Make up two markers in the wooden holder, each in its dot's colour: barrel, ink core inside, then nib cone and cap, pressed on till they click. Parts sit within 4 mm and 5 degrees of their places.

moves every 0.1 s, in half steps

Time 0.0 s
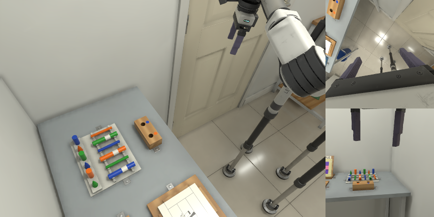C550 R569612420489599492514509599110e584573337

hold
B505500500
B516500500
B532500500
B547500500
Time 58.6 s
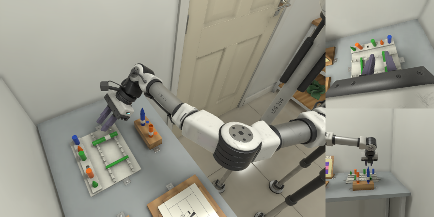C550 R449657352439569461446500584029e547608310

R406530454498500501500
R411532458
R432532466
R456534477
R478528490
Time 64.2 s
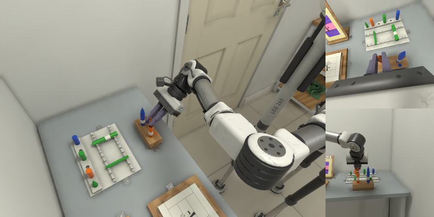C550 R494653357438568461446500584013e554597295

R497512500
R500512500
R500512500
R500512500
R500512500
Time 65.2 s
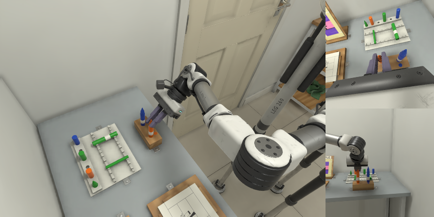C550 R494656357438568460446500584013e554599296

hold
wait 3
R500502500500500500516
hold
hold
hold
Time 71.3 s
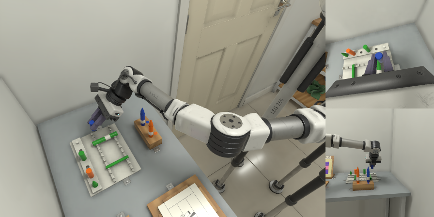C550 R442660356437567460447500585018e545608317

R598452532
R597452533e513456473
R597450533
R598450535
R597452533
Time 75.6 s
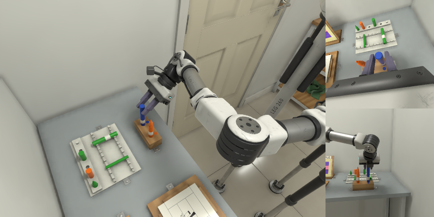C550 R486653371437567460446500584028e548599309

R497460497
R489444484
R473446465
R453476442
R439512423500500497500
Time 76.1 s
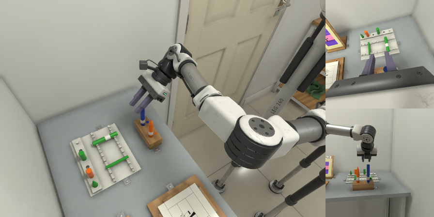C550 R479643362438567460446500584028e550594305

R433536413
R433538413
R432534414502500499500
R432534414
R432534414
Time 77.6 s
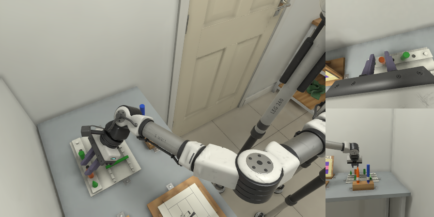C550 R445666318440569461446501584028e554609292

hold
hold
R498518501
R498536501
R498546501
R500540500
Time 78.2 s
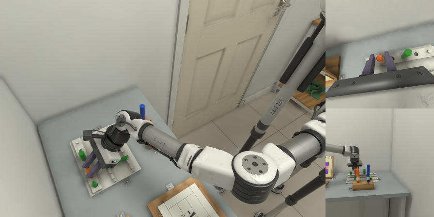C550 R444673318440569461446501584028e554612293

R500530500
R502522499
R499510498
hold
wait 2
R501500502500500500472
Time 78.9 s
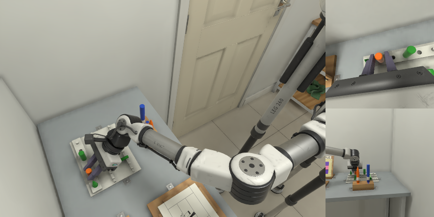C550 R444677318440569461446501584028e554615294

hold
R500500500
hold
hold
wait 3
R500482500
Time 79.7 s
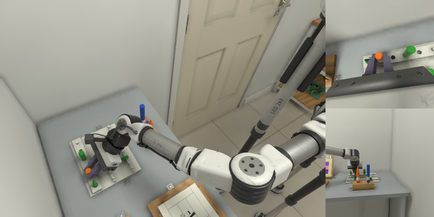C550 R444677318440569461446501584018e554615294

R505462503
R525446520
R548444538
R567446553
R575448557
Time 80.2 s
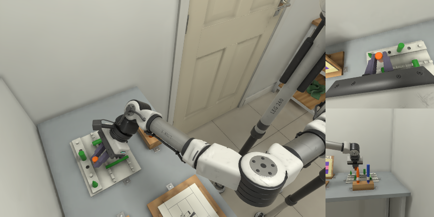C550 R453664325439569461446500584018e556608290

R579450561
R579450561e507460496
R580452563e506460500
R580450563e502462506
R580452563
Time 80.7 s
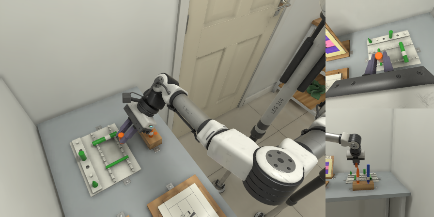C550 R473652341439569461446500584018e558598289

R579450561
R579452561
R575456560
R560474549
R543496535
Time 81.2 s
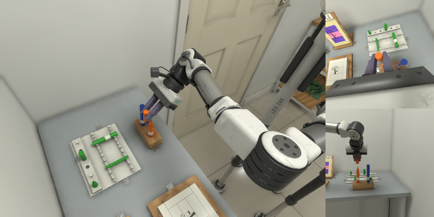C550 R492641355439569461446500584018e557592293

R523510517
R508516506
R500512500
hold
R500502500
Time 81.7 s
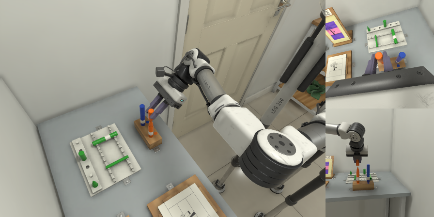C550 R495643357439569461446500584018e556593294

hold
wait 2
R498506501
R498514501
R498524501
R499532498
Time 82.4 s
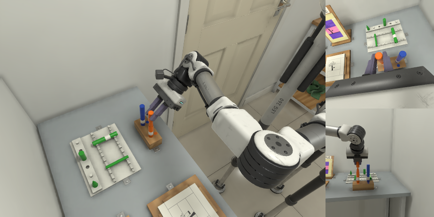C550 R494647358439569461446500584018e555594295

R499534498
R500530500
R500528500
R500526500
R500524500
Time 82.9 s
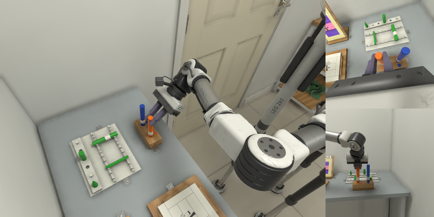C550 R494653358439569461446500584018e554598295

R502526499500500500500
R500528497
R499530498
hold
hold
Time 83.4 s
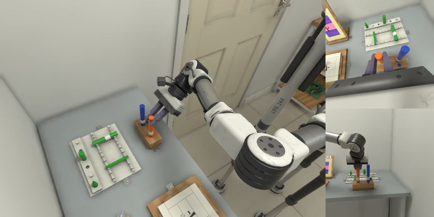C550 R495653358437567460446500584018e554598296

hold
R496516495502500493510
R496506495
R497504497502500496500
R499504498
hold
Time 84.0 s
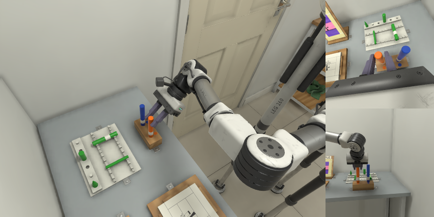C550 R494653358439569461446500584028e554598295

hold
hold
hold
R500486500
R501468502
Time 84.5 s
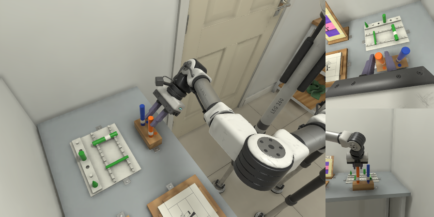C550 R494652357439569461446500584028e554598295

R510448505
R520434512
R535428523
R544430530
R544440530e504454520
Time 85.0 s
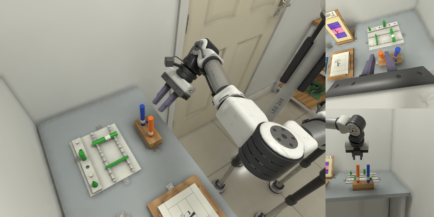C550 R502635362439569461446500584028e555590297

R539452524e511438522
R528466518e511448516
R518478511
R507492505
hold
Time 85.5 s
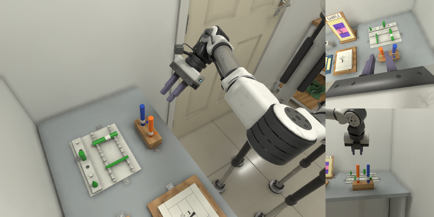C550 R507628366439569461446500584028e557580300

R500500500
hold
hold
hold
hold
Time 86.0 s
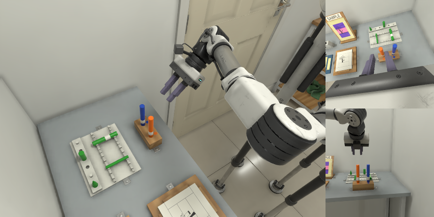C550 R507628366439569461446500584028e557580300

hold
hold
hold
hold
hold
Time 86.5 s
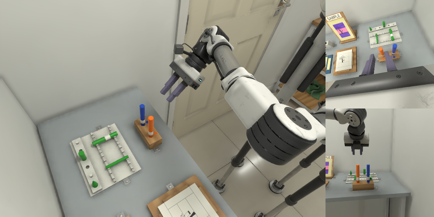C550 R507628366439569461446500584028e557580300

done
